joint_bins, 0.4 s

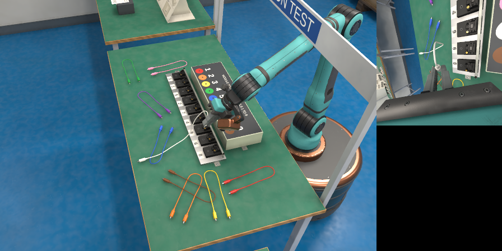R joints -27 -3 106 -27 49 -62, 690 239 976, 59 -8 -80, -79 -23 -56, 11. Base. Camera 925 1175 1962, -11 -68 -72, -99 17 0

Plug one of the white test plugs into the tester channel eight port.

125 112 147 122 145 56 0 128 128 128
